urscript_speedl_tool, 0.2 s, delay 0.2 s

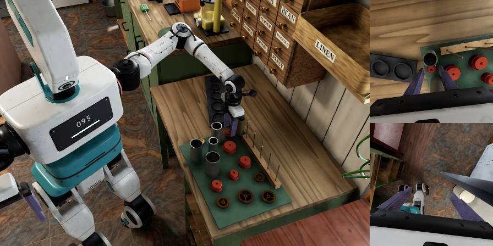R -427 732 354, 0 100 0, -84 0 -54, 128. L 176 1073 986, 0 100 1, 33 1 -95, 49. Base. Camera 1128, -1 72 69, 100 2 0

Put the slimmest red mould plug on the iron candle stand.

speedl(in_tool([0.000, 0.000, 0.000, 0.00, 0.00, 0.00]), a=5) # right
rq_move(0) # right
speedl(in_tool([0.001, -0.001, 0.034, 0.00, 0.00, 0.00]), a=5) # left
rq_move(157) # left
set_base([0.000, 0.000, 0.00])
